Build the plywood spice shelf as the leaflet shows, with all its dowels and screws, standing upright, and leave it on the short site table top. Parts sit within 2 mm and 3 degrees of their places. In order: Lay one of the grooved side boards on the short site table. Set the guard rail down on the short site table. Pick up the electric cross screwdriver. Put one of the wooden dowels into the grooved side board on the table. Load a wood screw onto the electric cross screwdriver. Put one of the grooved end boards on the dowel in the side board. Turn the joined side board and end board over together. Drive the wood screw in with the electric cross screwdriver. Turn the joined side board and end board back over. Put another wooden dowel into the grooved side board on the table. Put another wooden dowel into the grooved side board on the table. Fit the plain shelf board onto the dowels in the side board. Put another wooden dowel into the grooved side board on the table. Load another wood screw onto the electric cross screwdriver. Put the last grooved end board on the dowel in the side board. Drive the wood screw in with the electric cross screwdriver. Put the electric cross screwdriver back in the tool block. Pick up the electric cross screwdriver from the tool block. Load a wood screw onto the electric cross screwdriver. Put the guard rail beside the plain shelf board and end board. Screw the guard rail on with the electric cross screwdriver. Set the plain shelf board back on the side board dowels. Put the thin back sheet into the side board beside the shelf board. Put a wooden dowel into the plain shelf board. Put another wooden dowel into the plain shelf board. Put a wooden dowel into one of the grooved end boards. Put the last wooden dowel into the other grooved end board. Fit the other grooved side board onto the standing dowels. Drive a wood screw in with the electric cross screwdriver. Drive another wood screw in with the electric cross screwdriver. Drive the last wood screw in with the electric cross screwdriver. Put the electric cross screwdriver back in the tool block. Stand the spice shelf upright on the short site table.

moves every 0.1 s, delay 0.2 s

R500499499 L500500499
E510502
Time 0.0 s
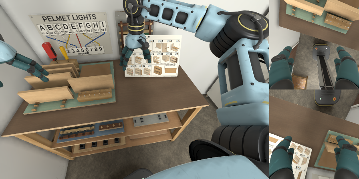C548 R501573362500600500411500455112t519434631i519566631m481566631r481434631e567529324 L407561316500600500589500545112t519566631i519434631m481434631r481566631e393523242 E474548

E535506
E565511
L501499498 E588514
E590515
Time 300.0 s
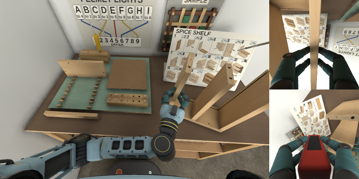C552 R600527314499570571450561439029t519478629i519523630m481526630r481475630e628549239 L544592319538498592408500538010t518513630i519486630m481486630r481513630e449612269 E500552

Ri503448457m503446456r503554457 L499499499t500466477i500546461m500544462r500455460
Ri503448457m503446456r503554457 L499497499t500484493i500524488m500523489r500477488
Ri503448456m503446455r503554456 Lt500501500i500499500m500499500r500501500
Ri503448456m503446455r503554456 Lt500503500i500497500m500497500r500503500
Ri503448457m503446456r503554457 Lt500504500i500495500m500495500r500504500
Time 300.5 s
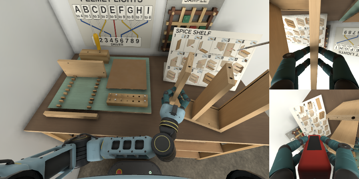C552 R600527314499570571450561438029t519478629i519523630m481526630r481475630e628549238 L543591318538500592408500538011t518513630i519486630m481486630r481513630e449612268 E500552

Ri503448457m503446456r503554457 Lt500508500i500492500m500491500r500509500
Ri503448457m503446456r503554457 Lt500509500i500492500r500510500
Ri503448457m503446456r503554457 Lt500506500i500495500m500495500r500506500
Ri503448456m503446455r503554456 L498500499
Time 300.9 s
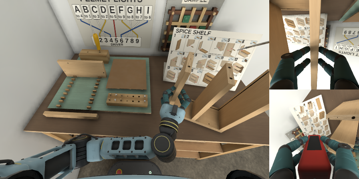C552 R600526314499570571450561438029t519478629i519523630m481526630r481475630e628549238 L543591318538500592408500538021t518518631i519481631m481481630r481518631e448612267 E500552

Ri503448456m503446455r503554456 L495500491
Ri503448457m503446456r503554457 L491499482e494502496
Ri503448457m503446456r503554457 L490499478
Ri503448457m503446456r503554457 L493499484
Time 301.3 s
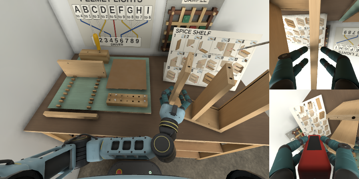C552 R600527314499570571450561438029t519478629i519523630m481526630r481475630e627549238 L543591318538500592408500538032t518524631i519476631m481476631r481524631e448612267 E500552

Ri503448457m503446456r503554457
R499499499i503448456m503446455r503554456
Ri503448456m503446455r503554456
Ri503448457m503446456r503554457
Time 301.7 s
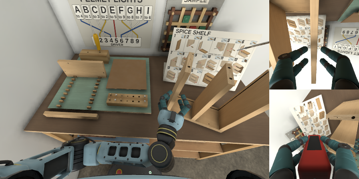C552 R600527314499570571450561438029t519478629i519523630m481526630r481475630e628549238 L541591312538500592408500538032t518524631i519476631m481476631r481524631e446613266 E500552

Ri503448457m503446456r503554457
Ri503448457m503446456r503554457
Ri503448457m503446456r503554457
Ri503448457m503446456r503554457 L499500499
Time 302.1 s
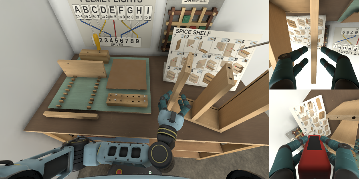C552 R600527314499570571450561438029t519478629i519523630m481526630r481475630e628549238 L541591312538500592408500538032t518524631i519476631m481476631r481524631e446613265 E500552

Ri503448456m503446455r503554456
Ri503448457m503446456r503554457
Ri503448457m503446456r503554457 L499500498
Ri503448457m503446456r503554457
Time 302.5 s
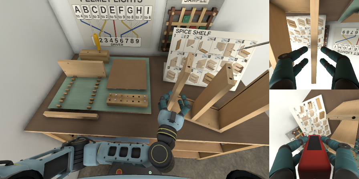C552 R600527314499570571450561438029t519478629i519523630m481526630r481475630e628549238 L541591312538500592408500538032t518524631i519476631m481476631r481524631e446613265 E500552

Ri503448457m503446455r503554457
Ri503448457m503446455r503554457
R499497498i503448457m503446456r503554457 L499498499
R499492498i503448457m503446456r503554457e500495501 L498493499e500493501
R498483498i503448457m503446456r503554457e500486501 L498485499e500484501
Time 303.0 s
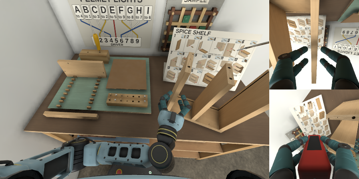C552 R600527314499570571450561438029t519478629i519523630m481526630r481475630e628549238 L541592312538500592408500538032t518524631i519476631m481476631r481524631e446613265 E500552

R498474499i503448457m503446455r503554457e500477501 L499475499e501476501
R498468499i503448457m503446455r503554457e500471502 L499469499e502473500
R498467498i503448457m503446456r503554457e500470502 L499467499e503473500
R499469498i503448457m503446456r503554457e500472501 L499470499e501474500
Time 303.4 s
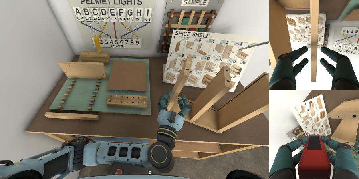C552 R600526314499570571450561438029t519478629i519523630m481526630r481475630e627548239 L540591312538500592408500538032t518524631i519476631m481476631r481524631e446612265 E500552

R499471498i503448457m503446456r503554457e500473500 L499472499e501474500
R499473499i503448457m503446456r503554457e500475499 L499475499e500474500
R498479499i503448457m503446456r503554457e500479497 L499480499e499474500
R498487498i503448457m503446456r503554457e500488497 L498488499e498482500
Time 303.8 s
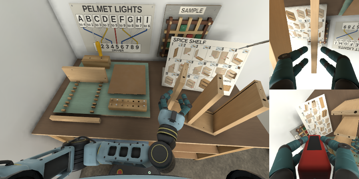C552 R600525314499570571450561438029t519478629i519523630m481526630r481475630e627548239 L541590312538500592408500538032t518524631i519476631m481476631r481524631e447613266 E500552

R498494498i503448457m503446456r503554457
Ri503448457m503446456r503554457
Ri503448457m503446456r503554457
Ri503448457m503446456r503554457 L499499499
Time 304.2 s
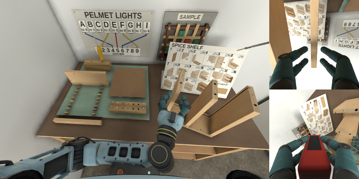C552 R600527314499570571450561438029t519478629i519523630m481526630r481475630e628549238 L541592312538500592408500538032t518524631i519476631m481476631r481524631e446613266 E500552

Ri503448457m503446456r503554457
Ri503448457m503446456r503554457 B499499500
Ri503448457m503446456r503554457 B493495503
Ri503448457m503446456r503554457 B481488509
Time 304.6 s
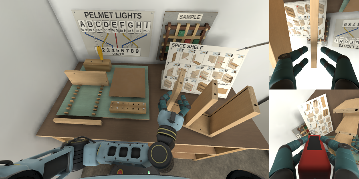C552 R600527314499570571450561438029t519478629i519523630m481526630r481475630e627549238 L540592312538500592408500538032t518524631i519476631m481476631r481524631e446613265 E500552

Ri503448457m503446456r503554457 B467480515
Ri503448457m503446456r503554457 B457474520
Ri503448457m503446456r503554457 B453470522
Ri503448457m503446456r503554457 B453470522
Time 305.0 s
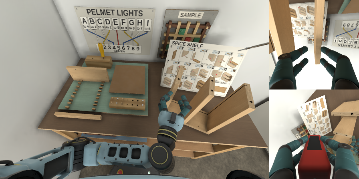C552 R600527313499571571451561438029t519478629i519523630m481526630r481475630e627549238 L541592311538500592408500538032t518524631i519476631m481476631r481524631e446613266 E500552

Ri503448457m503446456r503554457 B458474519
Ri503448457m503446456r503554457 B467480515
Ri503448457m503446456r503554457 B480487509
Ri503448457m503446456r503554457 L497500502 B492494505
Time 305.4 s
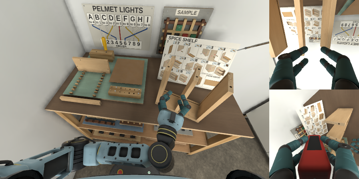C552 R600527314499570571450561439029t519478629i519523630m481526630r481475630e626549241 L540592313538500592408500538032t518524631i519476631m481476631r481524631e444613269 E500552

Ri503448457m503446456r503554457 B497494506
Ri503448457m503446456r503554457 B494488512
Ri503448457m503446456r503554457 B489479521
Ri503448457m503446456r503554457 B484470528
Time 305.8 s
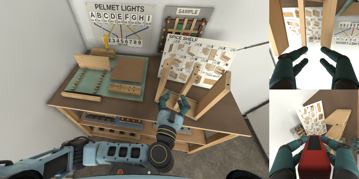C552 R600527314499571571451561438029t519478629i519523630m481526630r481475630e628549238 L541592312538500592408500538032t518524631i519476631m481476631r481524631e446613266 E500552

Ri503448457m503446456r503554457 B481463535
Ri503448457m503446456r503554457 B478456541
Ri503448457m503446456r503554457 B475451547
Ri503448457m503446456r503554457 B473446552
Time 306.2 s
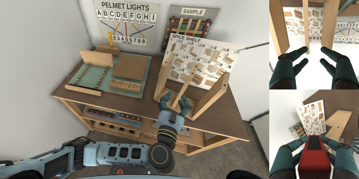C552 R600527313499570571450561439029t519478629i519523630m481526630r481475630e626550238 L541591312538500592408500538032t518524631i519476631m481476631r481524631e445613268 E500552

Ri503448457m503446456r503554457 B472443555
Ri503448457m503446456r503554457 B471440557
Ri503448457m503446456r503554457 B470438558
Ri503448457m503446456r503554457 B469437559
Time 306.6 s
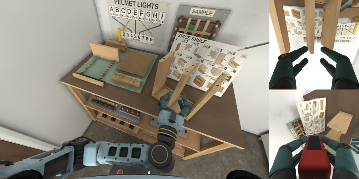C552 R600527314499570571450561438029t519478629i519523630m481526630r481475630e625549238 L541592312538500592408500538032t518524631i519476631m481476631r481524631e445613268 E500552

Ri503448457m503446456r503554457 B470438559
Ri503448457m503446456r503554457 B471441557
Ri503448457m503446456r503554457 B473444553
Ri503448457m503446456r503554457 B474448549
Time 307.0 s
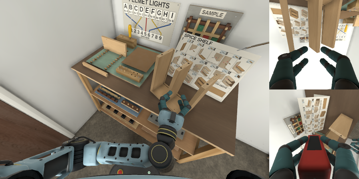C552 R600527314499570571450561438029t519478629i519523630m481526630r481475630e625549238 L541592312538500592408500538032t518524631i519476631m481476631r481524631e444613269 E500552

Ri503448457m503446456r503554457 B476453545
Ri503448457m503446456r503554457 B479459539
Ri503448457m503446456r503554457 B483466532
Ri503448457m503446456r503554457 B486474525
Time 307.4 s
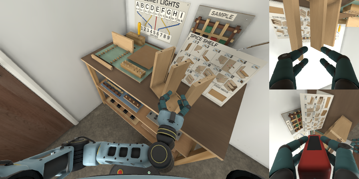C552 R600527314499570571450561438029t519478629i519523630m481526630r481475630e625549238 L540592312538500592408500538032t518524631i519476631m481476631r481524631e444613268 E500552

Ri503448457m503446456r503554457 B490482518
Ri503448457m503446456r503554457 B494490510
Ri503448457m503446456r503554457
Ri503448457m503446456r503554457
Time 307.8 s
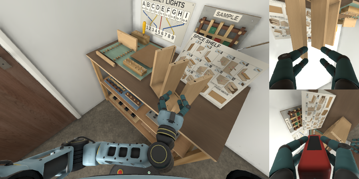C552 R599527314499570571450561438029t519478629i519523630m481526630r481475630e626549239 L540592312538500592408500538032t518524631i519476631m481476631r481524631e444613266 E500552

Ri503448457m503446456r503554457
Ri503448457m503446456r503554457
Ri503448457m503446456r503554457
Ri503448457m503446456r503554457
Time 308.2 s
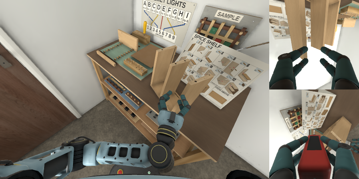C552 R600527314499570571451561438029t519478629i519523630m481526630r481475630e628549238 L541592312538500592408500538032t518524631i519476631m481476631r481524631e446613265 E500552

Ri503448457m503446456r503554457
Ri503448457m503446456r503554457
Ri503448457m503446456r503554457
Ri503448457m503446456r503554457
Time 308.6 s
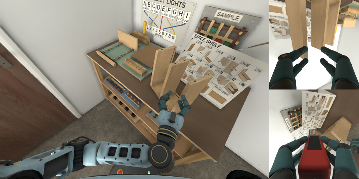C552 R600527314499570571450561438029t519478629i519523630m481526630r481475630e627549239 L541592312538500592408500538032t518524631i519476631m481476631r481524631e446613266 E500552

Ri503448457m503446456r503554457
Ri503448457m503446456r503554457
Ri503448457m503446456r503554457 L498499500t500498500i500501500m500501500r500498500
Ri503448457m503446456r503554457 L494500508501500501500t500495499i500508498m500507498r500492498
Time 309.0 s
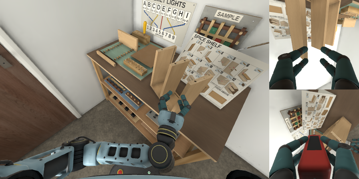C552 R600527314499570571450561438029t519478629i519523630m481526630r481475630e627549239 L541592312538500592408500538032t518524631i519476631m481476631r481524631e446613265 E500552

Ri503448457m503446456r503554457 L490501516502501503500t500499500i500501500m500501500r500498500
Ri503448457m503446456r503554457 L489505520506503510500t500494498i500510497m500510497r500489497
Ri503448457m503446456r503554457 L489508518511505518500t500501501i500497501m500498501r500503501e477490519
Ri503448457m503446456r503554457 L491512514515506524500i500497501r500503501e476488522
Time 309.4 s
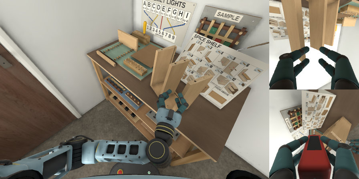C552 R600527314499570571450561438029t519478629i519523630m481526630r481475630e627549239 L539592316539500592408497539025t518521630i519480630m481479630r481520630e444613266 E500552

Ri503448457m503446456r503554457 L492513511517507527500e476486522
Ri503448457m503446456r503554457 L493513511517507528500e477485520
Ri503448457m503446456r503554457 L493513510517507528500e479484519
Ri503448457m503446456r503554457 L494512510518507527500e480483518
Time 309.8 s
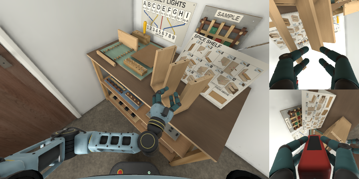C552 R600527314499570571450561438029t519478629i519523630m481526630r481475630e628549238 L537595320545496589414470542027t518522631i519479631m481479630r481521631e436609273 E500552

Ri503448457m503446456r503554457 L494511510518507527500e482483518
Ri503448457m503446456r503554457 L495510510518507527500e484482517
Ri503448457m503446456r503554457 L495509510518506527500e486481517
Ri503448457m503446456r503554457 L496508509519506526500e488480516
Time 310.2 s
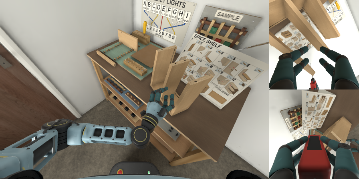C552 R600527314499570571450561438029t519478629i519523630m481526630r481475630e628549238 L535600325555494584437432537028t518522631i519478631m481478631r481522631e429603279 E500552

Ri503448457m503446456r503554457 L497506508519507526500e489480516
Ri503448457m503446456r503554457 L498504508520507525500e491479516
Ri503448457m503446456r503554457 L499503507520507525500e492479516
Ri503448457m503446456r503554457 L500502507521507525500e494478516
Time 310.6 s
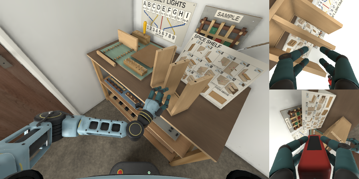C552 R600527314499570571450561438029t519478629i519523630m481526630r481475630e628549238 L534603328563495578465409522028t518522631i519478631m481478631r481522631e424597285 E500552

Ri503448457m503446456r503554457 L500501507521507525500e495478515
Ri503448457m503446456r503554457 L500501506521507524500e496477515
Ri503448457m503446456r503554457 L500500506521506524500
Ri503448457m503446456r503554457 L500501507522506523500
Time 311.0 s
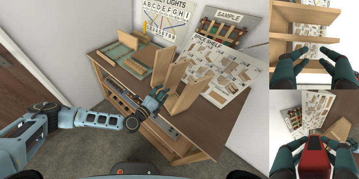C552 R600527314499570571450561438029t519478629i519523630m481526630r481475630e628549238 L535604330570496571495400500028t518522631i519478631m481478631r481522631e422590290 E500552

Ri503448457m503446456r503554457 L500502507523507523500
Ri503448457m503446456r503554457 L499504508524507522500
Ri503448457m503446456r503554457 L498504508524507521500e500478510
Ri503448457m503446456r503554457 L497505508525507520500
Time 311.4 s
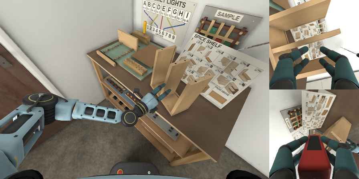C552 R600527314499570571450561438029t519478629i519523630m481526630r481475630e628549238 L535605333576499565522406473028t518522631i519478631m481478631r481522631e421582294 E500552

Ri503448457m503446456r503554457 L496507509525507520500
Ri503448457m503446456r503554457 L496509509526507519500
Ri503448457m503446456r503554457 L495510510527507518500e503488506
Ri503448457m503446456r503554457 L494511510528507516500e504490505
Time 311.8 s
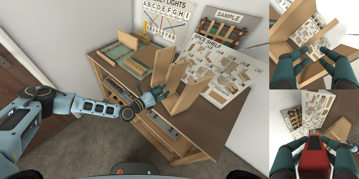C552 R600527314499570571450561438029t519478629i519523630m481526630r481475630e628549238 L535607336581499559537423448028t518522631i519478631m481478631r481522631e421576297 E500552

Ri503448457m503446456r503554457 L494512511528507516500e505491505
Ri503448457m503446456r503554457 L494513511528508516500e505492504
Ri503448457m503446456r503554457 L494513511528508516500e507492505
Ri503448457m503446456r503554457 L495512511527508515500e509492505
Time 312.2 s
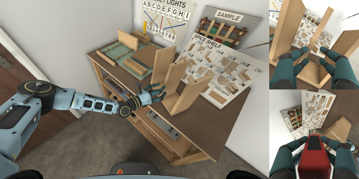C552 R600527313499570571450561438029t519478629i519523630m481526630r481475630e628549238 L533611340586498551545458421028t518522631i519478631m481478631r481522631e422572299 E500552

Ri503448457m503446456r503554457 L498511512526507514500e512493505
Ri503448457m503446456r503554457 L504508511519505511500
Ri503448457m503446456r503554457 L509504509
Ri503448457m503446456r503554457 L509501505
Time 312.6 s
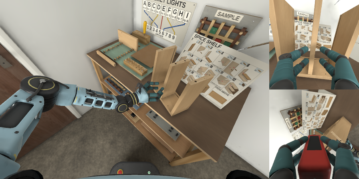C552 R600527313499570571450561438029t519478629i519523630m481526630r481475630e628549238 L532616344591499542542493409028t518522631i519478631m481478631r481522631e424570300 E500552

Ri503448457m503446456r503554457
Ri503448457m503446456r503554457 L501499500500500500500
Ri503448457m503446456r503554457
Ri503448457m503446456r503554457
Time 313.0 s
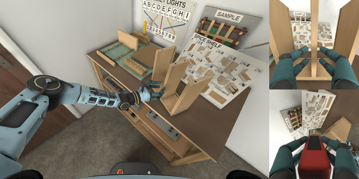C552 R600527313499570571450561438029t519478629i519523630m481526630r481475630e628549238 L535617346591501541541500409028t518522631i519478631m481478631r481522631e428570301 E500552

Ri503448457m503446456r503554457
Ri503448457m503446456r503554457 L504499500
Ri503448457m503446456r503554457 L509498503501500499500
Ri503448457m503446456r503554457 L518498507
Ri503448457m503446456r503554457 L525499511
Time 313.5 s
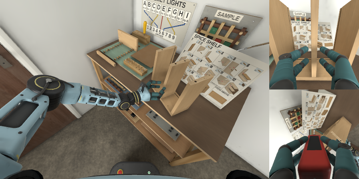C552 R600527313499570571450561438029t519478629i519523630m481526630r481475630e628549238 L535617346591501541541500409028t518522631i519478631m481478631r481522631e429570301 E500552

Ri503448457m503446456r503554457 L530499512e533505501
Ri503448457m503446456r503554457 L532499513e536504500
Ri503448457m503446456r503554457 L528499511e534503499
Ri503448457m503446456r503554457 L522499509
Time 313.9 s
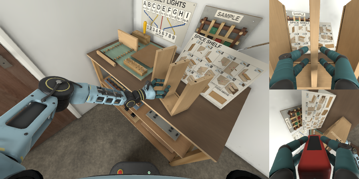C552 R600527313499570571450561438029t519478629i519523630m481526630r481475630e628549238 L543617350592499540540500408028t518522631i519478631m481478631r481522631e437572302 E500552

Ri503448457m503446456r503554457 L512499504
Ri503448457m503446456r503554457 L505499501
Ri503448457m503446456r503554457
Ri503448457m503446456r503554457 L499499499t500495500i500504500m500504500r500495500
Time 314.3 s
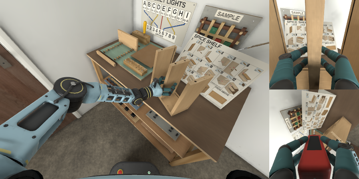C552 R600527313499570571450561438029t519478629i519523630m481526630r481475630e627549238 L551616353592499540540500408028t518522631i519478631m481478631r481522631e446572301 E500552

Ri503448457m503446456r503554457
Ri503448457m503446456r503554457 Lt500495500i500505500r500495500
Ri503448457m503446456r503554457 Lt500495500i500504500m500504500r500495500
Ri503448457m503446456r503554457 Lt500495500i500504500m500504500r500495500
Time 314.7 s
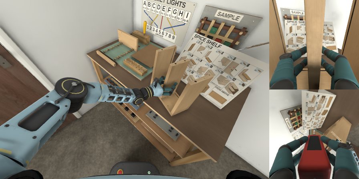C552 R600527313499570571450561438029t519478629i519523630m481526630r481475630e628549238 L552616354591500540540500409025t518520631i519479631m481479631r481521631e447573301 E500552

Ri503448457m503446456r503554457 Lt500495500i500504500r500495500
Ri503448457m503446456r503554457 Lt500501500i500499500m500504500r500499500
Ri503448457m503446456r503554457 Lt500486493i500521491m500520491r500479490
Ri503448457m503446456r503554457 Lt500471482i500541472m500540473r500460471
Ri503448457m503446456r503554457 Lt500461470i500550451m500550452r500450449
